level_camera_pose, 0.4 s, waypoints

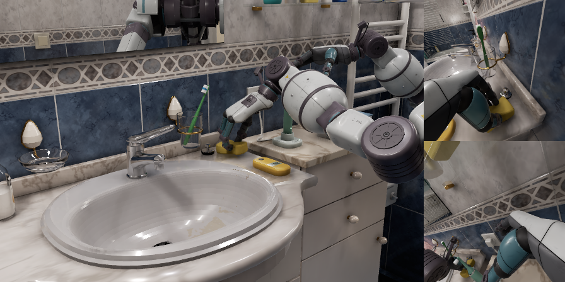R 312 235 1532, -64 49 -59, -70 -4 72, 119, tips 21 -14 152, 30 130 154, 6 130 155. L 55 410 1340, -20 94 27, 79 -1 61, 22, tips 22 -36 153, 30 -77 154, 6 -79 155. Camera 1312, -1 29 96, 100 2 0
R578559633436549441430496572119t500500500i500500500m500500500 L514603585480594527579499561022t500500500i500500500m500500500

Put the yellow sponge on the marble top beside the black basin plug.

R578558633436549441430495572119 L513604586479594528579499561020t500499500m500501499
